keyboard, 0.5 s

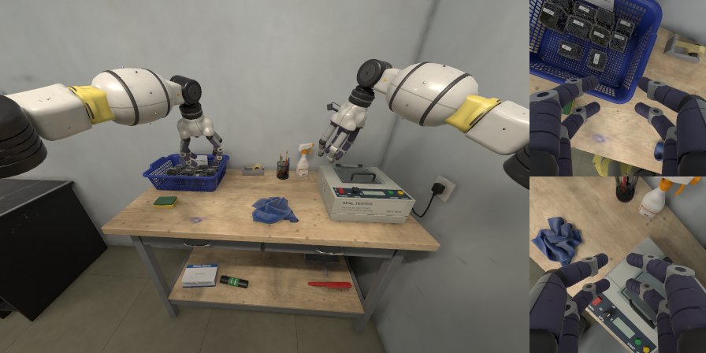R 308 298 781, -21 95 23, 73 0 68, 35, tips 29 -30 235, 29 30 234, -29 30 234, -29 -30 234. L -308 342 843, -4 94 34, 96 -5 27, 76, tips 29 51 235, 29 -51 234, -29 -51 234, -29 51 234. Camera 558, 0 47 88, 100 0 0

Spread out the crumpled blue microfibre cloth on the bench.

L> d118 f26 s47 k4 q17 l3 x1
